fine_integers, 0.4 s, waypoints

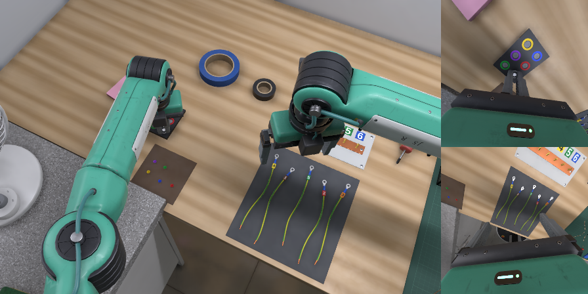R 621 -117 198, 0 0 -100, 0 -100 0, 110. L 823 137 19, 0 0 -100, 0 -100 0, 8. Camera 337 72 819, 45 -8 -89, -16 -99 0
62066,-11738,19841,-31416,-9,37,11000,82289,13704,1907,-31412,-8,32,781

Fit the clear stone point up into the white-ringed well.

62068,-11712,19844,-31420,-7,21,11000,82293,13727,1923,-31418,-14,26,1481
